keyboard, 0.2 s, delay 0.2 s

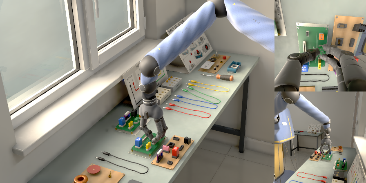R 17 1060 1584, 6 100 -3, 86 -6 -50, 0, tips 0 -11 174, 15 15 177, -15 9 175. Camera 1110, -3 46 89, 100 6 0

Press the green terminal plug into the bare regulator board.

> d1 f3 x1 thumb 0 6 -5 index 0 -1 -1 middle 0 -5 -3
